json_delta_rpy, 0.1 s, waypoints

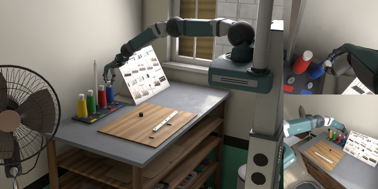R 828 -157 147, 7 4 -100, 96 -29 5, 19, tips 15 29 124, 25 64 125, 7 63 124. Base. Camera -328 1674 846, 43 -84 -34, -89 -46 0

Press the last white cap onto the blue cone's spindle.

{"arm": {"position": {"x": 0.6, "y": 0.0, "z": -14.7}, "rotation": {"roll": 0.1, "pitch": -0.1, "yaw": 0.1}, "grip": 0.03, "thumb": {"thumb_x": 3.4, "thumb_y": 27.4, "thumb_z": -10.1}, "index": {"index_x": -2.8, "index_y": -14.6, "index_z": -4.8}, "middle": {"middle_x": -0.7, "middle_y": -11.3, "middle_z": -4.4}}, "base": {"forward": 0.1, "left": 0.0, "turn_left": 0.0}}
